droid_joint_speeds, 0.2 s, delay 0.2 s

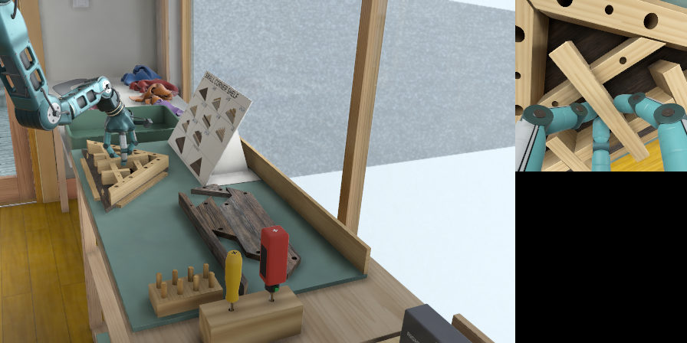R joints -48 15 82 -18 -63 -157, 399 303 65, 0 -8 -100, -89 -45 4, 15, tips 0 -12 148, 21 12 152, -9 5 148. Torso joints 809. Base. Camera 99 -1331 725, 39 83 -39, 91 -41 4

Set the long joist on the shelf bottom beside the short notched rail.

[0.00, -0.01, 0.03, 0.00, -0.01, 0.00, 0.72, 0.000, 0.000, 0.000, 0.000, 0.000, 0.000, -0.017, 0.011, 0.003, 0.000, 0.000, 0.000, 0.00]
